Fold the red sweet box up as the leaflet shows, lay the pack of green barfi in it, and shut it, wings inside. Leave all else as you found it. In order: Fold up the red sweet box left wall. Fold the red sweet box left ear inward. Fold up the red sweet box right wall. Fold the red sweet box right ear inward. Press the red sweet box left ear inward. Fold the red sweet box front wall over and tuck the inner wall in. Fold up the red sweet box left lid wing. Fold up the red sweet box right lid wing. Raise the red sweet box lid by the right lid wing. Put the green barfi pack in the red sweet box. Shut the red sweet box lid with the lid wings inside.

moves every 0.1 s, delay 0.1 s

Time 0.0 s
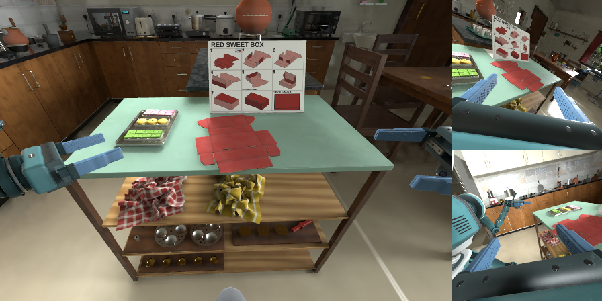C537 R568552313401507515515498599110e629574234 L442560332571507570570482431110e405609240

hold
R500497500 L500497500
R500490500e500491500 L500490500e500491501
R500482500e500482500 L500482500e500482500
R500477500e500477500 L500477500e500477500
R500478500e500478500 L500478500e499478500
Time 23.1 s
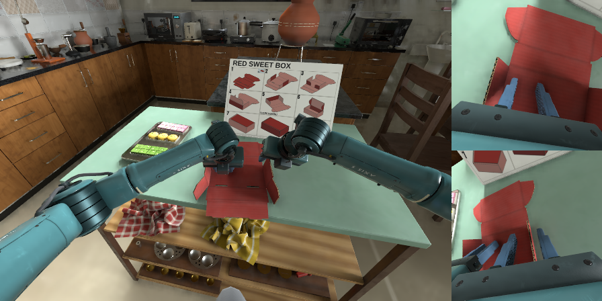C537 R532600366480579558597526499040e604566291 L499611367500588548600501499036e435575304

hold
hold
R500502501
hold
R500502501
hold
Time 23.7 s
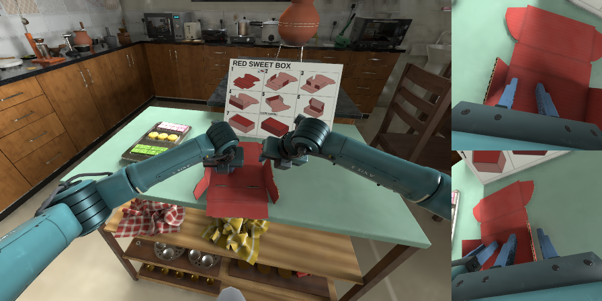C537 R532600366480579558597526499040e604566291 L499611367500588548600501499036e435575304

hold
R513493493499501498490
R526487484499502496480
R532492476500501496500e527488480
R530504472500500496488
R523515470500500496500
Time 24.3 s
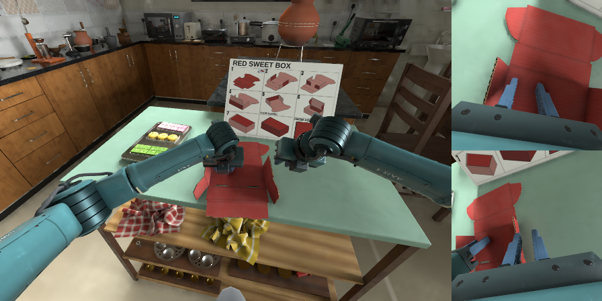C537 R542597358485580558598521497018e611563286 L499610368500588548600500499036e435575304

R514520470499500497500
R506519473497500498500
R500516475495500499500
R494516475493499498500
R488515475492499497509
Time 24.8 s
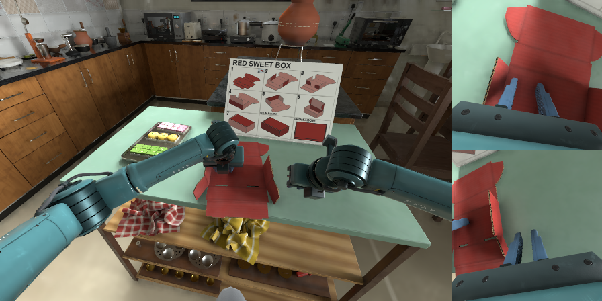C537 R547605343488583555599517497018e619564276 L499610367500588548600500499036e435575304

R482512482493499496500
R478508491495499495521
R478504498498500496500
R479502501499500497518
R481501505
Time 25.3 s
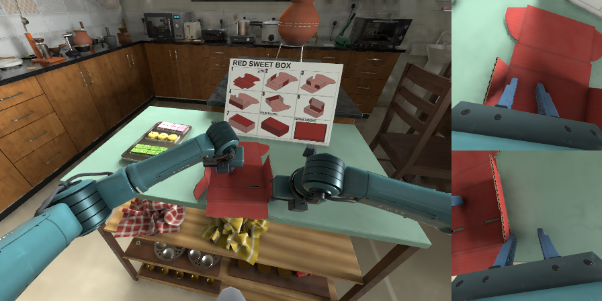C537 R537609336493588548599510497046e612567283 L499610367500588548600500499036e435575304

R481499510500500500500
R483497515502500500500
R484496519504500500500e485498513
R489496523506500501500
R495495525507501502488
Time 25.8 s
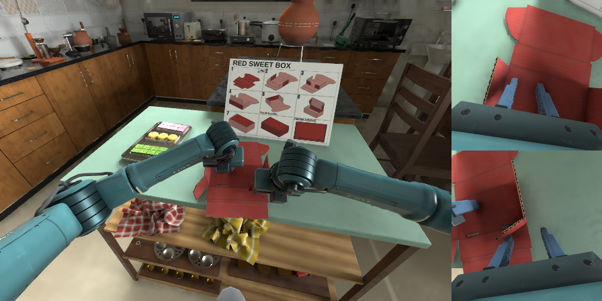C537 R528608343494586551600508497053e603569290 L499610367500588548600500499036e435575304

R500495524506501503500
R502495522505501502477
R504497518503500501500
R505498515501500501483
R505499510
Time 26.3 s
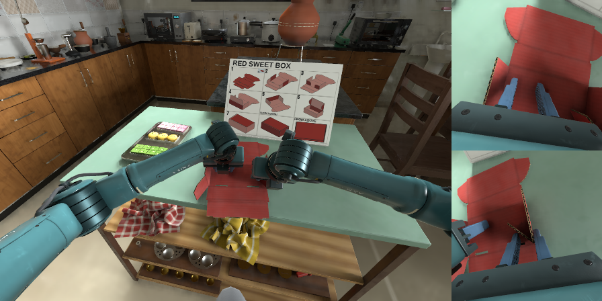C537 R528606354492581557599512497022e601568292 L499610368500588548600500499036e435575304

R503499507
hold
R500501502500500500514
R498502498
R497502495500500500521
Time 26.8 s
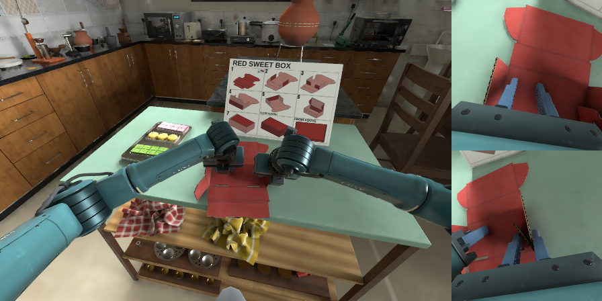C537 R529606356492581558599512497027e602568292 L499610368500588548600500499036e435575304

R495502490
R493502486500500500509
R493502482
R495501482
R498494484
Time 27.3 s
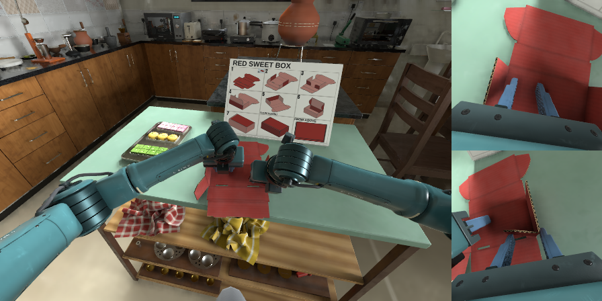C537 R526606349492581558599513497048e601569291 L499610368500588548600500499036e435575304

R500487489
R501489494
hold
hold
hold
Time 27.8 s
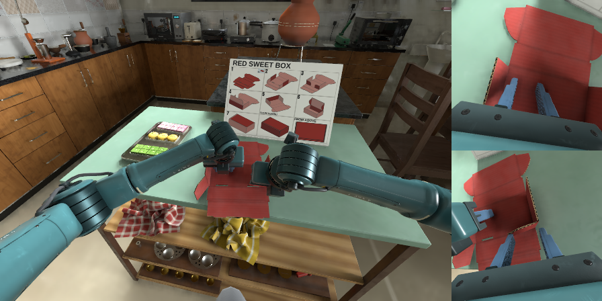C537 R526602345492581558599513497048e602568291 L499610368500588548600500499036e435575304

R504486508495498498506
R509474516490497497500
R508477523486498496500
R505490527484499494500 L501507498
R503497530484499494500 L501501498
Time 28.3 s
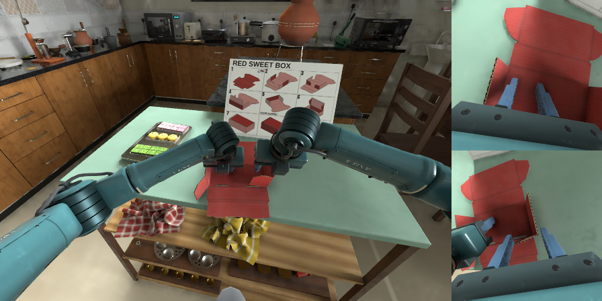C537 R529595352495589545600506498054e600562295 L499610368500587548600500499036e435575304

R503500530484499495500 L501492498
R502503529483499498500 L500474499
R501506528483499500500 L497460499500500499494
R500514526484500501500 L491467499503500497500
R500523523485500501500 L484481498505500496500
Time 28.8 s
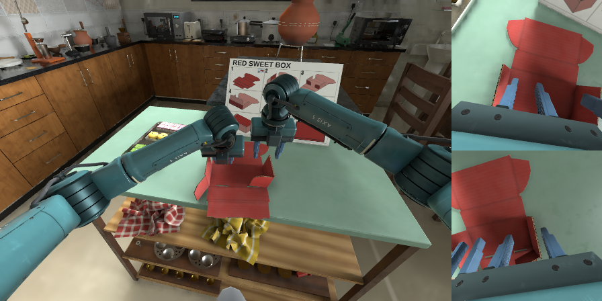C537 R530596367500599515600500499054e583555304 L499599367501588548600499499030e434571305

R500529515490500500500 L479489498507500495500
R501531506 L478489498508500494496
R502527501 L469493492506500493500
R501521500501501500500 L458500485502500493494
R500515501 L457508479500500494500
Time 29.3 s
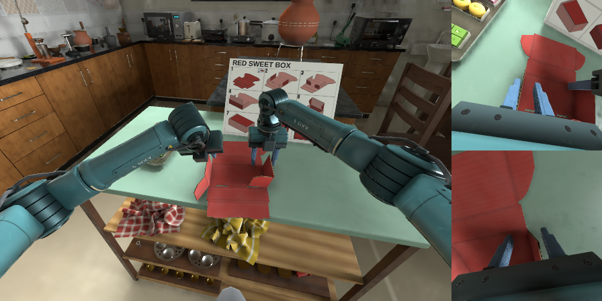C537 R530610372500600503600500499054e571557307 L485594364510581557599489498021e419573301

R500514500500500500480 L463513475500500495500
R497509500 L476517475
R492509500 L486520478
R495508500 L494515487499500500500
L498507495499500500503
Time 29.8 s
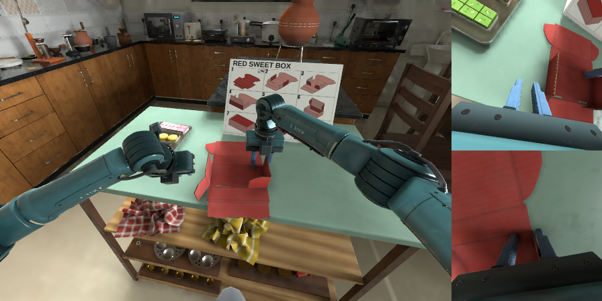C537 R528612373499600504600501499034e570559307 L471601352515580557598483498020e400578287

hold
L500501501500500500495
hold
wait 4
L501501501
hold
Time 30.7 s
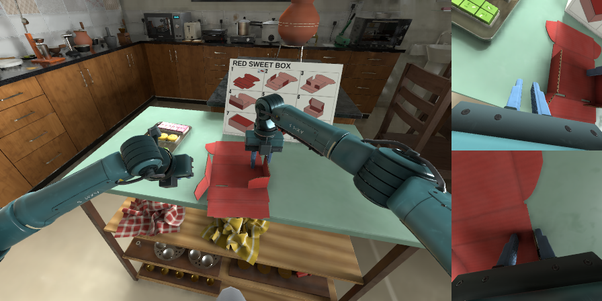C537 R528612373499600504600501499034e569559308 L471602351515580557598483498018e398578286

hold
hold
L501506491498500500503
L502512481495500500500
L505515474493501502495
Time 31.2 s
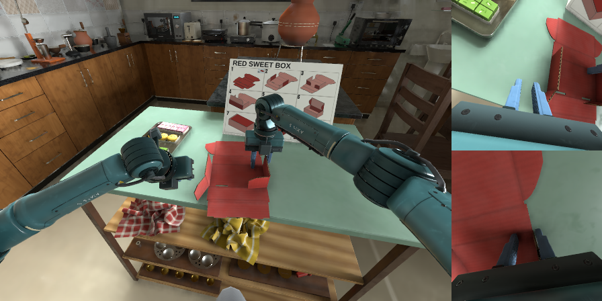C537 R528612373499600504600501499034e569559308 L471604349515581556598483498021e398579285

L510514474492501504506
L517512480493501505500
L521508489496500505521
L522505496498500504500
L521502500499500503518
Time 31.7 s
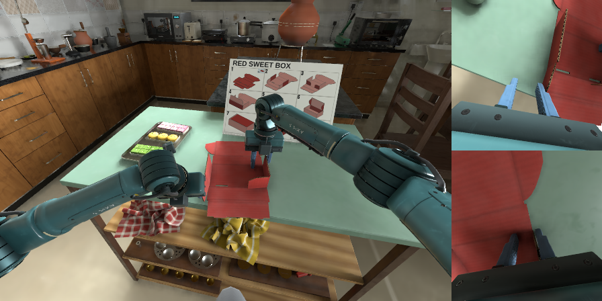C537 R528612373499600504600501499034e569559308 L479609339510588547599489499040e404582288

L520500505
L519499509
L518498513502500500500
L517496518504500500500
L512495522506500498500
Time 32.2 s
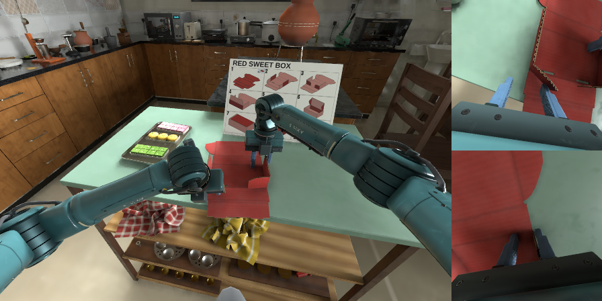C537 R528612373499600504600501499034e569559308 L489608342508587549600492499053e415582294

L507495525506500497488
L502495524506499497500
L499495523505499498477
L497497519503500499500
L496499514501500499489
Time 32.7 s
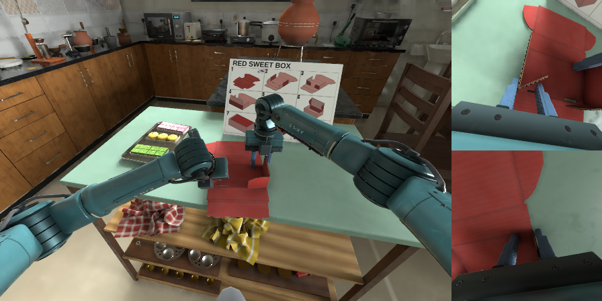C537 R528612373499600504600501499034e569559308 L491606354510582557599488499029e418581296

L498499509
L499500504500500500512
L501501500
L503502497500500500519
L505502491
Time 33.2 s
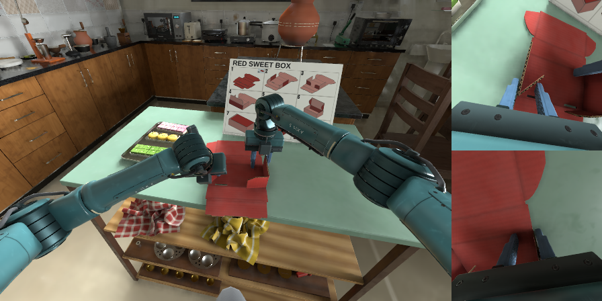C537 R528612373499600504600501499034e569559308 L490605357511581557599488499037e418580297

L505502487500500500506
L505501483
L503500482
L501494484
L499488489
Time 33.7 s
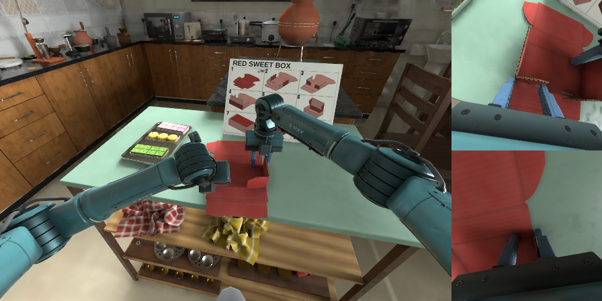C537 R528612373499600504600501499034e569559308 L492605349511581557599488498048e418582296

L499490494
L500496498
hold
hold
hold
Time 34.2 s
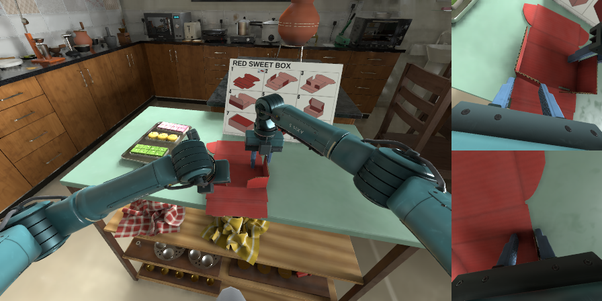C537 R528612373499600504600501499034e569559308 L492602346511581557599488499048e417581296

L502496492502507503494
L504493484504514505500
L505495482506517506500
L505500484506517507500
L505502486505516507500
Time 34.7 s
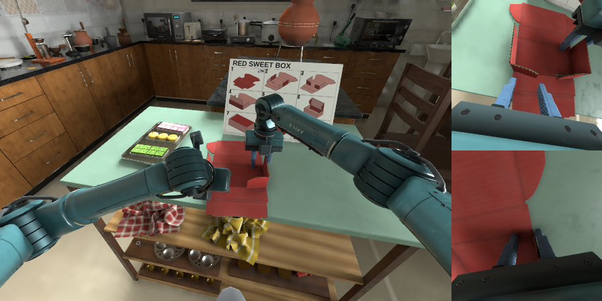C537 R528612373499600504600501499034e569559308 L494600340516578560598496479042e415580295

L506502486505517507500
L505503486505517507500
L505503486505517507500
L505504486505517507500
L505505487505517506500
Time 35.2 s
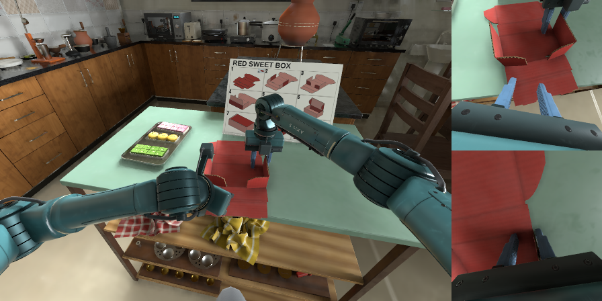C537 R528612373499600504600501499034e569559308 L497601332525575561586511451042e410578294

L505505487505517506500
L505506487505516507500
L506506487505516507500
L506506487505517507500
L505506487505517507500
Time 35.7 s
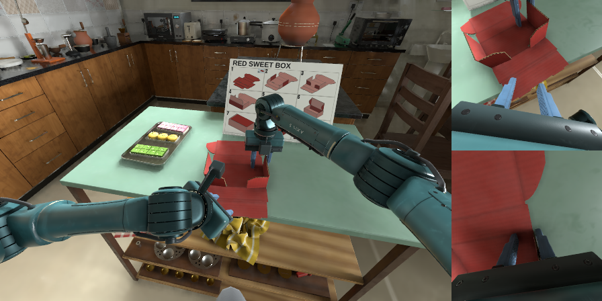C537 R528612373499600504600501499034e569559308 L499603325534573559566526429042e407576293

L504506487505517506500
L505507488505517506500e493493499
L505509489505517507500e495494500
L505511491505517507500e496495500
L505513492505517506500e496496499
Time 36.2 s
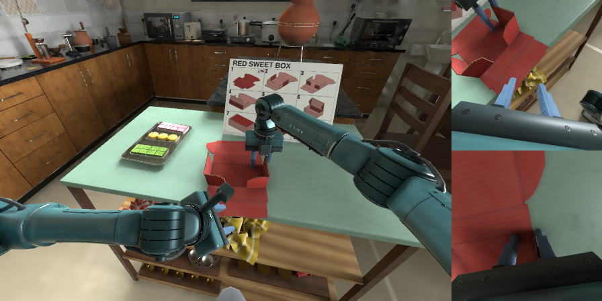C537 R528612373499600504600501499034e569559308 L502607318543572554537541416042e403574292

L505514493505517506500
L505515493505517507500
L505516495505516507500
L504516496505515506500
L503511498503510504500
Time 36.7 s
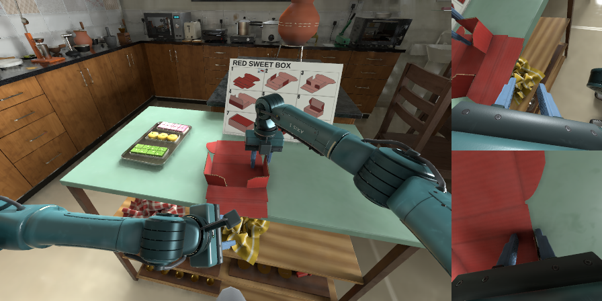C537 R528612373499600504600501499034e569559308 L504614315549573547505551414042e402572292

hold
L500501500
hold
L500501500500500500500
L500501501
L498504504500501500500
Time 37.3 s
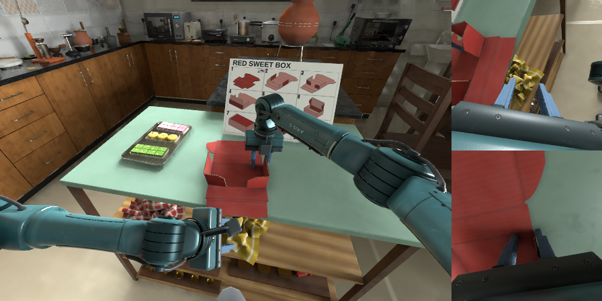C537 R528612373499600504600501499034e569559308 L505616314551573545499553415042e402572292

L495510509500502500500
L495510513500503500500
L498503515
L500491514
L501479509e500482508
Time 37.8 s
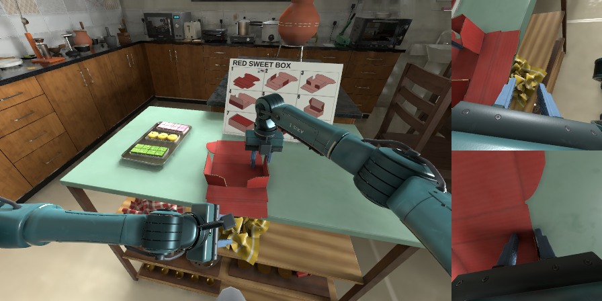C537 R528612373499600504600501499034e569559308 L503619319552574543496553415041e400570291

L501471510e500478509
L502471513e501481508
L502472516e501482507
L502472518
L502475521499500500500
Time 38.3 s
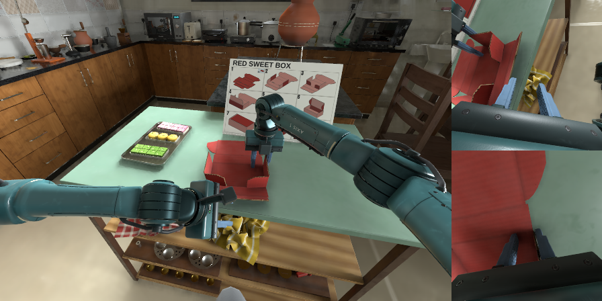C537 R528612373499600504600501498034e569559308 L503605324552573544496553415041e400562295

L502480523498500500500
L502485524498500500500
L501489524498500500500
L501492524497500500500
L501494523496500500500
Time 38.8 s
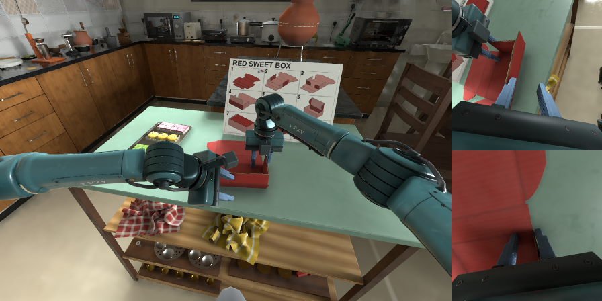C537 R528612373499600504600501498034e569559308 L504596335552575541496550414041e401554298

L501494521495499500500
L500492516494499500500
L500492514493500501500
L500495513492500501500
L501499512490500500507
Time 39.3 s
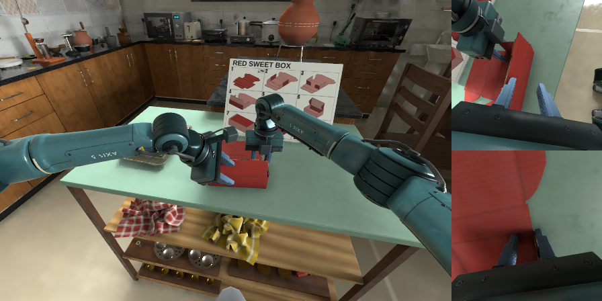C537 R528612373499600504600501498034e569559308 L504592344551579533496540409041e405551300

L500502510489500500500
L500504509488500501512
L500506508487499501500
L501508508486499501504
L500511509486500501500
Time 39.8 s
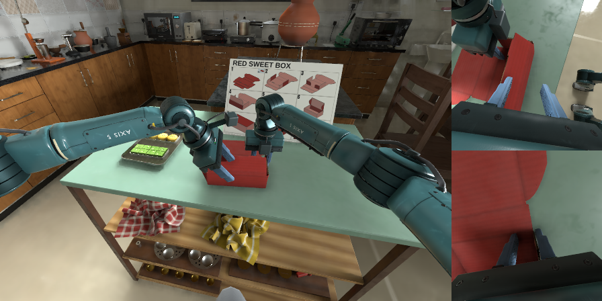C537 R528612373499600504600501498034e569559308 L505593348551585515496519402059e410550303

L500513509486500501500
L500514508486500501500
L500514505486500501500
L500514502487499501500
L500514499488499501495
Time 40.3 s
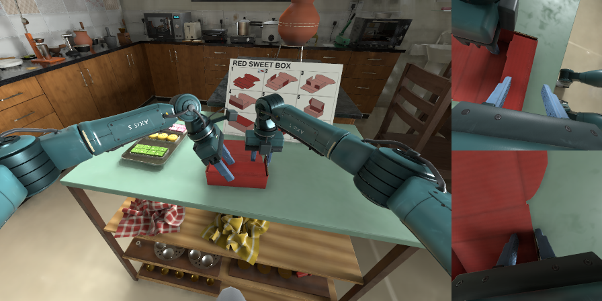C537 R528612373499600504600501498034e569559308 L505598351550586493495495400059e419553307

L500514498489500501500
L500512497491500501500
hold
hold
hold
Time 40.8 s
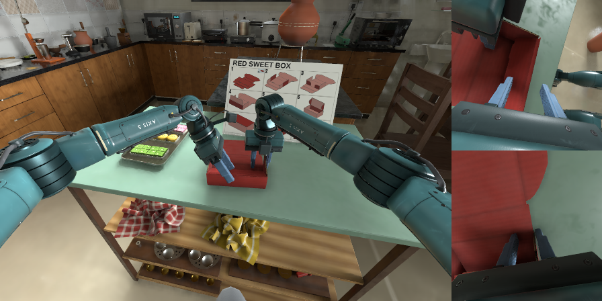C537 R528612373499600504600501498034e569559308 L505601351550585482496482402054e424555308

hold
hold
L500508498496501501488
L500511498494501501474
L500513499494500501500
L500512498497500501460
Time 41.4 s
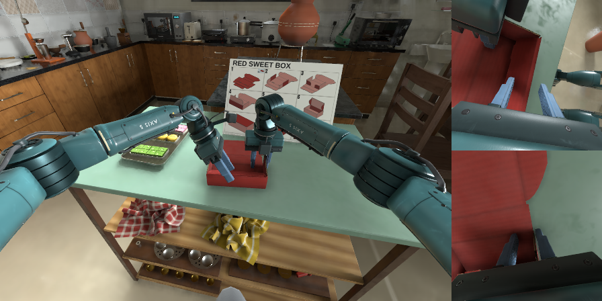C537 R528612373499600504600501499034e569559308 L505602351550584479495479402044e425555308

L500508498498500501465
L500505499
hold
L500506501
L500506501
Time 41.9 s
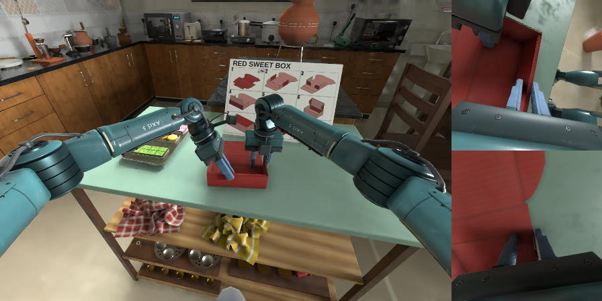C537 R528612373499600504600501499034e569559308 L505603351550584478495477403016e426556309

L500506501499499501500
L500506501503499501500
L500506500507499501500
L500506500509499500500e486496497
L500505501510498500500e486495497
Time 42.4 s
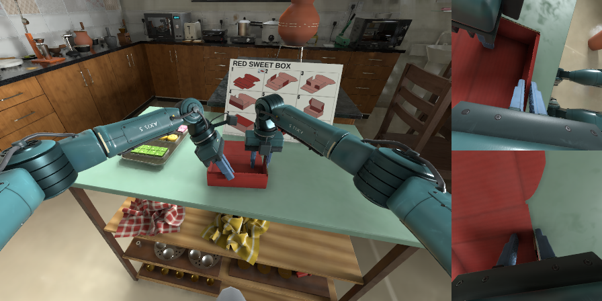C537 R528612373499600504600501499034e569559308 L505602351550585484494484401009e423556308

L500505500510498500500e485499495
L500505500509498500500
L500505499506499501500
L500505499502499501500
L500509498499499501500
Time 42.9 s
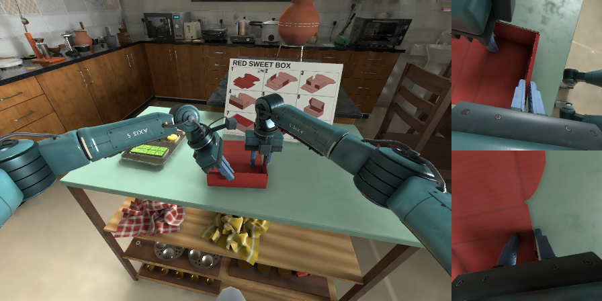C537 R528612373499600504600501499034e569559308 L505602350551586498495501400008e417554306

L500513497497499501500
L500516496495499501500
L499519496494499502500
L499521496494499502500
L499522496
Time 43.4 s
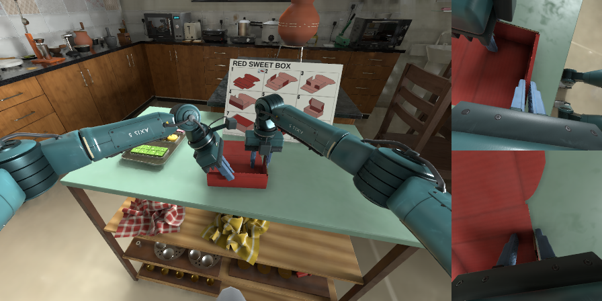C537 R528612373499600504600501499034e569559308 L505603351551586496495498400008e418554306

L499522496495499502500
hold
hold
L499511497499499502514
L500502499500499502510
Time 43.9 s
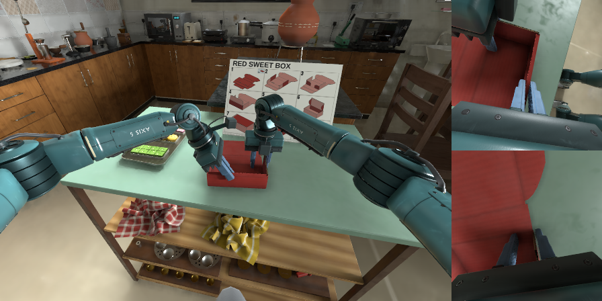C537 R528612373499600505600501499034e569559308 L505602351551586494495496400008e419555307

L502489501502500500500
L501486499502500500500
L499487499502500500500
L500486499502500500500
L502491496
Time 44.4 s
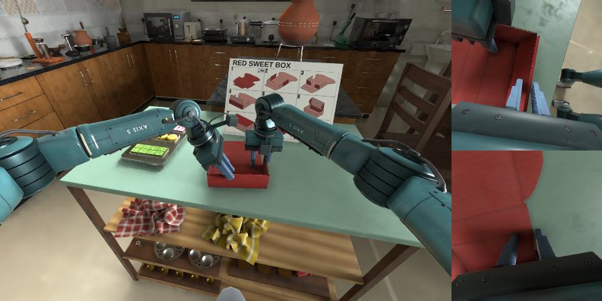C537 R528612373499600504600501499034e569559308 L505599350550586497495499400018e417553306

L504498491
L503505493
L502510497
L501513500
L500515500
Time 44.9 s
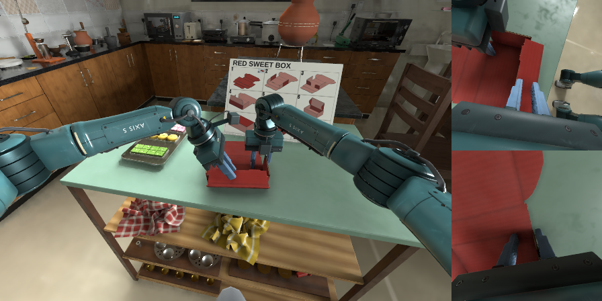C537 R528612373499600504600501499034e569559308 L506597347550586498496501400018e416552306

hold
hold
hold
L501495498
L500481498500500501524
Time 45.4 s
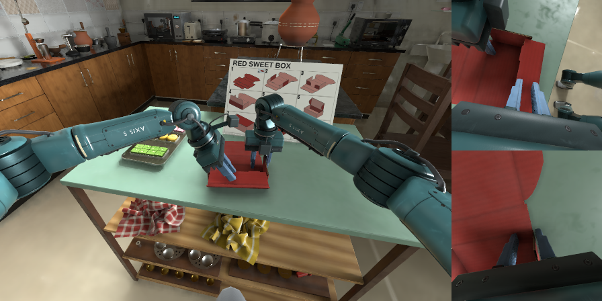C537 R528612373499600504600501499034e569559308 L506599348551586499496501400018e416553306

L499469497507499500500
L497469495514497500500
L498482490516498500500
L499496486515499500500
L500504483514500499500
